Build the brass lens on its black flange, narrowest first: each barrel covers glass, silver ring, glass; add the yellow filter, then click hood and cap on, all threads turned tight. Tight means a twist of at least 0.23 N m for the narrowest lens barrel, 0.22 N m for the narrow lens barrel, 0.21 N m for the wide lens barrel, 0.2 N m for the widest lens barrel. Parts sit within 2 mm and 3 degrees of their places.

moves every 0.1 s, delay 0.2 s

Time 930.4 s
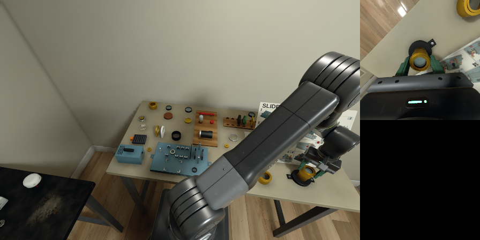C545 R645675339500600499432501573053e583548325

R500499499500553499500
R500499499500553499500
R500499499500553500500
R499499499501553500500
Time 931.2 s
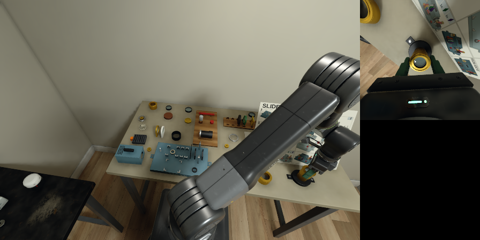C545 R645675338499600499577501563053e583548325

R499499499500553500500
R499499499500553500500
R499499499500552500500
R499499499500546500500
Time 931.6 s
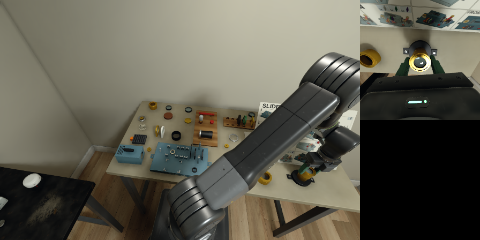C545 R645675339499600500599501487053e583548325

R499499499500537500500
R499498499500522500500
hold
hold
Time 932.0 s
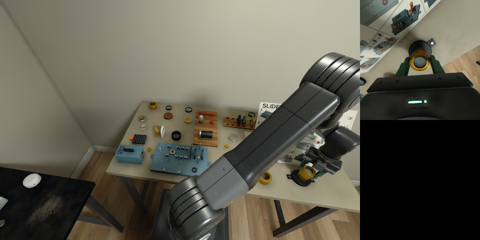C545 R645675339499600500568501427053e583548325

hold
R499498499500500500510
R499498499500497499508
R499498499500483499500
R499498499500469500500
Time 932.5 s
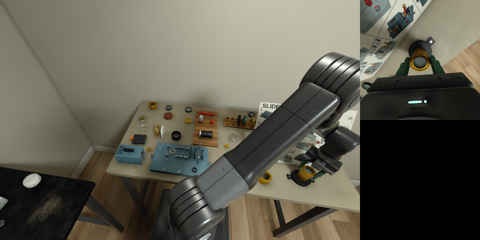C545 R645675339499600500563501422053e583548324

R499499499500458500500
R499500500500450500500
R499500500500448500500
R499499500500448500500
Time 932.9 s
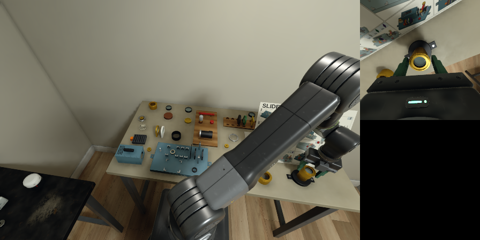C545 R645674338500600500590500456061e583548324

R499499499500447500500
R499499499500447500500
R499499499500447500500
R499499500500447500500
